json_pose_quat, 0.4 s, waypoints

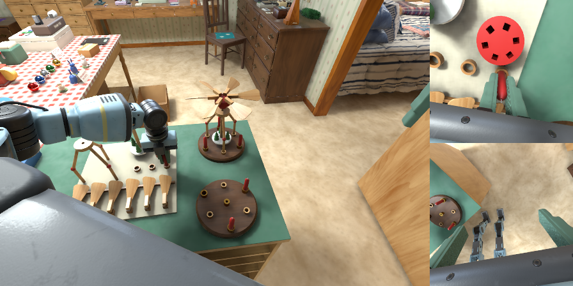R 490 -235 407, 0 0 -100, 0 -100 0, 110. L 489 377 48, 0 -1 -100, 51 -86 0, 13. Base. Camera 123 30 616, 65 26 -71, 38 -93 0
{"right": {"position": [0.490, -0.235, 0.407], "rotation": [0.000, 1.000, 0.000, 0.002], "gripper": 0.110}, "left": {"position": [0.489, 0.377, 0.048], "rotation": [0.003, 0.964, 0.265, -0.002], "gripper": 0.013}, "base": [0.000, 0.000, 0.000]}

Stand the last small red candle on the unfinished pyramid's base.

{"left": {"position": [0.485, 0.366, 0.084], "rotation": [-0.001, 0.966, 0.257, -0.001], "gripper": 0.000}}
